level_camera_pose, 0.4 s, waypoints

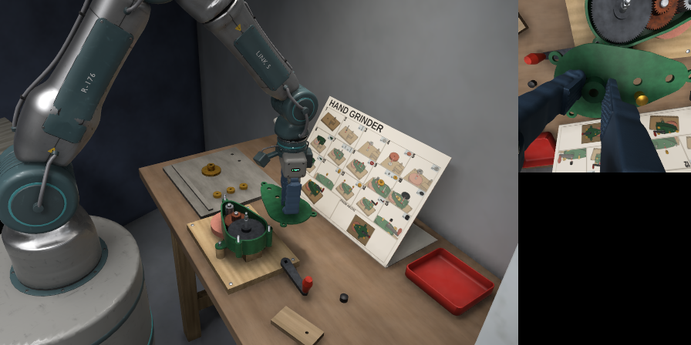R 73 602 824, 0 100 0, -10 0 100, 25. Base. Camera 759, 0 54 84, 100 -1 0
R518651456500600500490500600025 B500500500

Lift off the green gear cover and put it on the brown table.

R541655456501600500490500600010
